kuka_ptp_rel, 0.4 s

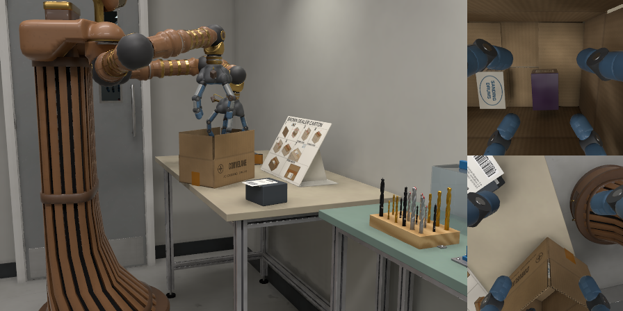R joints 79 95 -74 131 105 -99 -73, 479 -363 328, 0 0 -100, -61 80 0, 132, tips 0 -76 179, 75 0 179, 0 76 179, -75 0 179. L joints 22 94 -96 104 100 -95 -10, 566 16 195, -17 18 -97, 5 98 18, 97, tips 0 58 178, 59 0 179, 0 -58 179, -59 0 179. Torso joints 372. Base. Camera 285 -2208 467, 14 98 -16, 99 -14 0

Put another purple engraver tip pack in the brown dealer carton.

R: PTP_REL {A1 -0.04, A2 0.04, A3 -0.01, A4 0.02, A5 0.01, A6 0.02, A7 0.07}
R: GRIP(132.3)
L: PTP_REL {A1 3.50, A2 5.43, A3 4.73, A4 0.25, A5 5.79, A6 -4.22, A7 2.15}
L: GRIP(97.3)
